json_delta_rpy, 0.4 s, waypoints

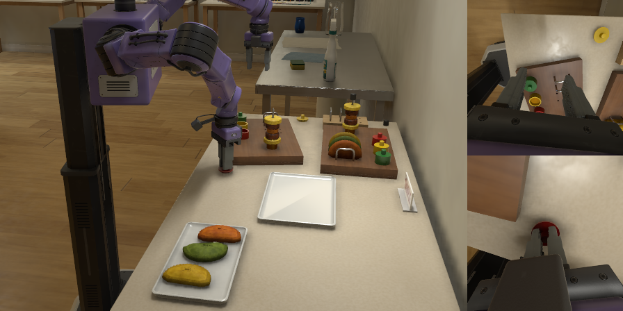R 345 -176 26, 0 0 -100, 46 -89 0, 13. L 465 279 214, 0 1 -100, 94 -34 0, 56. Base. Camera 339 -1600 649, 2 92 -39, 100 -2 1

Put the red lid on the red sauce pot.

{"right": {"position": {"x": 14.2, "y": 44.2, "z": 48.6}, "rotation": {"roll": 0.2, "pitch": -0.2, "yaw": 0.4}, "grip": 0.10}, "left": {"position": {"x": 79.3, "y": 6.4, "z": -61.0}, "rotation": {"roll": -0.5, "pitch": 0.1, "yaw": 0.0}, "grip": 0.42}, "base": {"forward": 0.2, "left": 0.0, "turn_left": 0.0}}
